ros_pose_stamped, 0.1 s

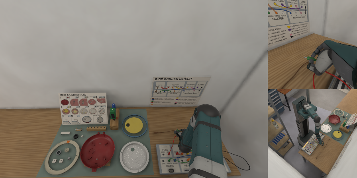R 592 -127 73, 59 34 -74, 52 -85 3, 0, tips 18 35 107, 18 56 109, 7 45 64. Base. Camera 24 182 1015, 74 8 -66, 10 -99 0
pose: {position: {x: 0.5923, y: -0.1275, z: 0.0733}, orientation: {x: -0.895, y: -0.259, z: -0.352, w: 0.086}}
gripper: {position: 0.0001}
thumb: {thumb_x: 0.0181, thumb_y: 0.0350, thumb_z: 0.1068}
index: {index_x: 0.0185, index_y: 0.0556, index_z: 0.1089}
middle: {middle_x: 0.0066, middle_y: 0.0447, middle_z: 0.0635}
base: {forward: 0.0000, left: 0.0000, turn_left: 0.000}

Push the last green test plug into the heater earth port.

pose: {position: {x: 0.5783, y: -0.1276, z: 0.1063}, orientation: {x: -0.892, y: -0.318, z: -0.318, w: 0.048}}
gripper: {position: 0.0000}
thumb: {thumb_x: 0.0210, thumb_y: 0.0566, thumb_z: 0.0935}
index: {index_x: 0.0236, index_y: 0.0354, index_z: 0.0942}
base: {forward: 0.0001, left: 0.0000, turn_left: 0.000}
